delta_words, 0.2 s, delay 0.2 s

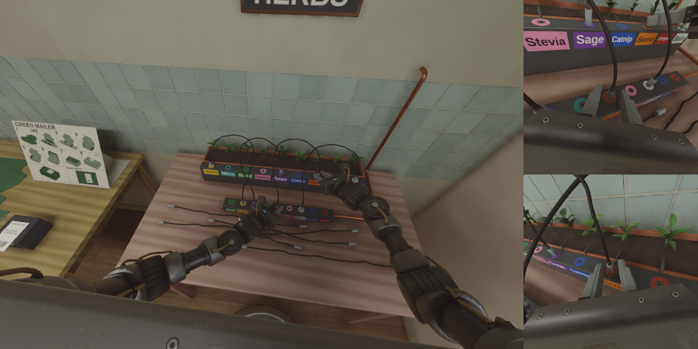R 248 681 543, -34 46 82, 92 0 38, 26. L 62 745 430, 54 47 70, 79 0 -61, 32. Base. Camera 802, 0 78 63, 100 0 0

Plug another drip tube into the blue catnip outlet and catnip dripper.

R right 5 up 58 near 23 tipaway 3 cw 2 tipright 13 L left 11 up 34 near 19 tipaway 3 cw 1 tipleft 8 B500500500
